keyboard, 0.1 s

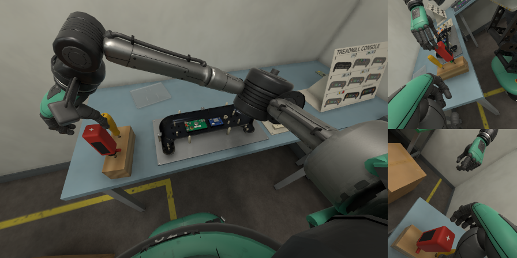R -260 276 217, -3 98 17, -98 0 -17, 66, tips 15 6 124, 21 87 125, 4 88 125, -12 88 122, -28 90 109. L -522 293 96, 0 100 -1, -87 0 -49, 16, tips 17 -25 107, 17 -68 108, 6 -43 74, -10 -41 66, -21 -39 59. Base. Head -15 47. Camera 515, 2 79 62, 100 -2 0

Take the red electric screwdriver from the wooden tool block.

R> f6 w1 L> x1
